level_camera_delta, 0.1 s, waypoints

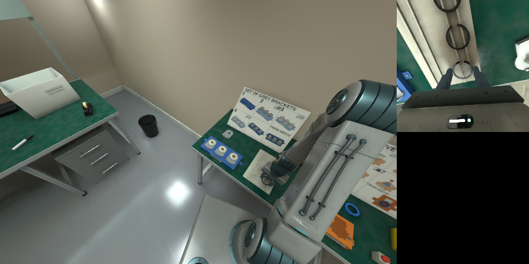R 381 733 272, -1 100 0, 64 0 -77, 51. Base. Camera 768, 0 76 65, 100 0 0

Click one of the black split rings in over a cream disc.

R490490509500499500494 B500500500
